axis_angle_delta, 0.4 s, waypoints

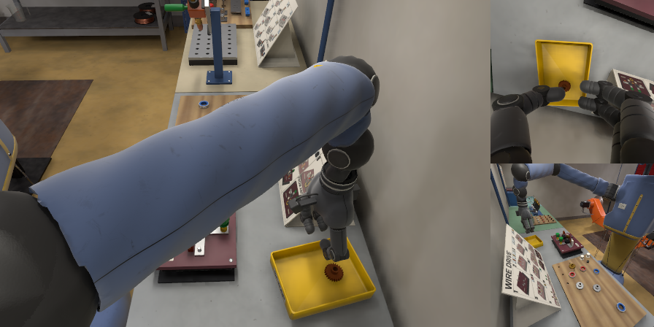R 854 -411 130, 1 0 -100, 4 100 0, 22, tips 0 -23 159, 15 21 160, -15 21 160. Base. Camera 590 -725 730, 21 67 -71, 96 -29 1

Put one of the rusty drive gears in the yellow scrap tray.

position: -13.3 8.4 1.3; rotation: -0.07 0.52 -0.85 1.3; gripper: 2.3; thumb: 0.0 0.0 0.0; index: 0.0 0.1 0.0; middle: 0.0 0.0 0.0
base: 0.0 0.0 0.0
